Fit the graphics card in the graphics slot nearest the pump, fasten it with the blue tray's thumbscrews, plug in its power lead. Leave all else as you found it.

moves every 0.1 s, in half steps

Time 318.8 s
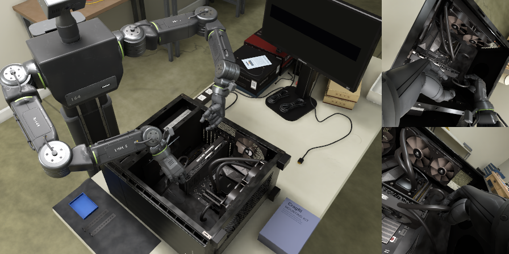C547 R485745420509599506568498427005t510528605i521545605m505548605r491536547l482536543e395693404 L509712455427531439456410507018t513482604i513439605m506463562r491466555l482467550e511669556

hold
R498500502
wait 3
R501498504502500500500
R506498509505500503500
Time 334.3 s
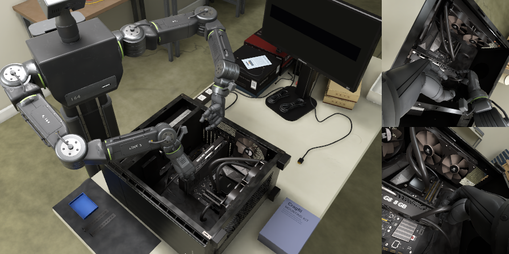C547 R492749427500598520565515426004t509529605i522543605m505548606r491536547l482536543e404696413 L509712455427531439456410507018t513482604i513439605m506463562r491466555l482467550e511669556

hold
R496506501
R498506502
R500504502
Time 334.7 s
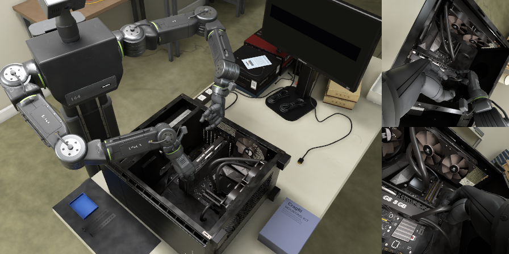C547 R492749427500598520566515426004t509529605i522543605m505548606r491536547l482536543e404696412 L509712455427531439456410507018t513482604i513439605m506463562r491466555l482467550e511669556

R499502504
R496504501
hold
hold
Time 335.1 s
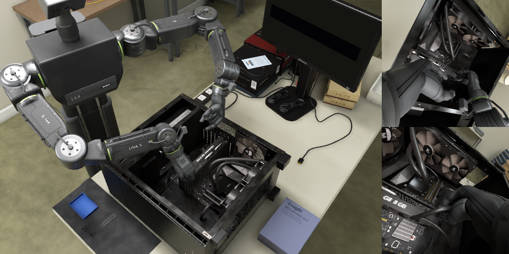C547 R492749427500598520565515426004t509529605i522543605m505548606r491536547l482536543e404696413 L509712455427531439456410507018t513482604i513439605m506463562r491466555l482467550e511669556

R496506501
hold
R500504502
R500502502
